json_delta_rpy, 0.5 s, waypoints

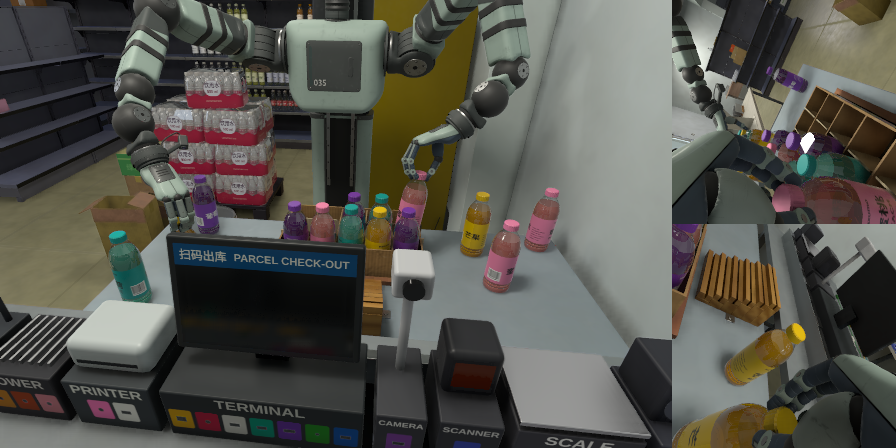R 596 -239 107, 0 1 -100, 64 77 1, 18, tips 13 24 104, 18 53 105, 3 57 105, -11 50 103. L 416 222 157, 24 -15 -96, 2 99 -16, 18, tips 13 -23 104, 18 -53 106, 3 -56 106, -10 -48 102. Base. Camera 1199 130 468, -86 -10 -49, -12 99 0

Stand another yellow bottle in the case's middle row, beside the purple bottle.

{"right": {"position": {"x": -18.0, "y": 22.6, "z": 95.0}, "rotation": {"roll": 0.8, "pitch": -3.5, "yaw": 3.5}, "grip": 0.04, "thumb": {"thumb_x": 1.5, "thumb_y": 15.2, "thumb_z": -4.6}, "index": {"index_x": -0.9, "index_y": -9.4, "index_z": -3.0}, "middle": {"middle_x": 0.4, "middle_y": -6.3, "middle_z": -2.3}, "ring": {"ring_x": 0.0, "ring_y": -0.1, "ring_z": 0.0}}, "left": {"position": {"x": 8.7, "y": -18.8, "z": -32.6}, "rotation": {"roll": 9.2, "pitch": 13.5, "yaw": 0.7}, "grip": 0.05, "thumb": {"thumb_x": 1.3, "thumb_y": -15.4, "thumb_z": -4.4}, "index": {"index_x": -0.3, "index_y": 10.4, "index_z": -4.0}, "middle": {"middle_x": 0.4, "middle_y": 6.7, "middle_z": -2.7}, "ring": {"ring_x": 0.0, "ring_y": 0.2, "ring_z": -0.1}}, "base": {"forward": -0.4, "left": 0.2, "turn_left": 0.0}}
